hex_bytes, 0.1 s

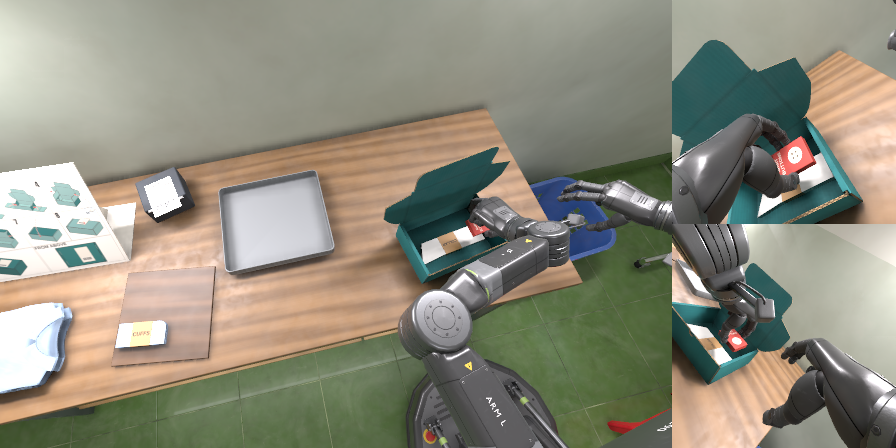R 541 717 371, -30 91 28, -66 -41 63, 83, tips 15 -2 124, 24 96 126, 6 96 125, -10 40 66, -21 39 59. L 352 797 386, -7 98 16, 38 17 -91, 41, tips 15 -16 124, 23 -72 125, 6 -72 125, -10 -43 56, -22 -42 51. Base. Camera 910, -2 90 43, 100 3 0

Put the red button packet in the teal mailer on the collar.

8008008008008008002288008008008008008008008008008008008008008008007FE7FB8A47917F8802BAF800800800800800800800800800800800800800800800800800800
